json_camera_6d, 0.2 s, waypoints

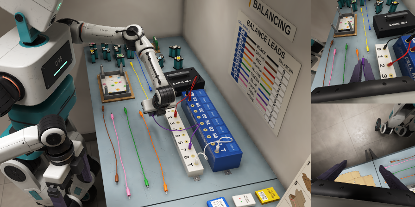R -224 268 923, 9 79 61, 25 -61 76, 128. L -14 40 1396, -19 27 95, 95 -19 24, 11. Base. Camera 982, 0 -78 -63
{"right": {"position": [-0.224, 0.268, 0.923], "rotation": [-0.965, -0.087, 0.249, 0.250, -0.606, 0.755], "gripper": 0.128}, "left": {"position": [-0.014, 0.040, 1.396], "rotation": [-0.248, -0.944, 0.217, 0.951, -0.194, 0.243], "gripper": 0.011}, "base": [0.000, 0.000, 0.000]}

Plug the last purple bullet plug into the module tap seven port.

{"right": {"position": [-0.224, 0.268, 0.924], "rotation": [-0.965, -0.087, 0.249, 0.250, -0.606, 0.755], "gripper": 0.128}, "left": {"position": [0.016, 0.039, 1.356], "rotation": [-0.440, -0.813, 0.383, 0.874, -0.289, 0.390], "gripper": 0.001}, "base": [0.000, 0.000, 0.000]}
